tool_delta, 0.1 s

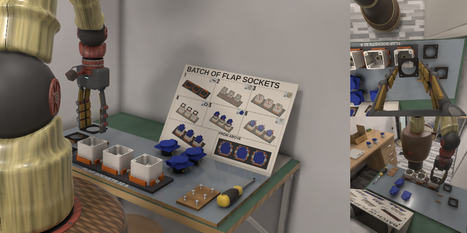R -230 435 1209, 0 100 1, -82 -1 57, 62. Camera 559, 1 31 95, 100 -5 0

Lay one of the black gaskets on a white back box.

R519485507501501500495
